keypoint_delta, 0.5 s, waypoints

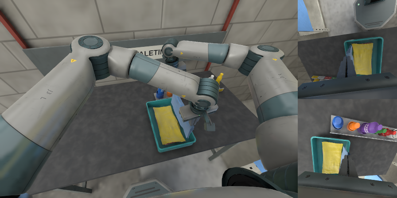R 162 491 512, 23 97 -9, 95 -21 21, 3. L 210 492 286, 18 97 18, -95 21 -21, 3. Base. Head -12 48. Camera 680, 0 75 67, 100 0 0

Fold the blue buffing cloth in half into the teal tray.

R481544496504501500512497502 L482544496503501500511497502 B500500500
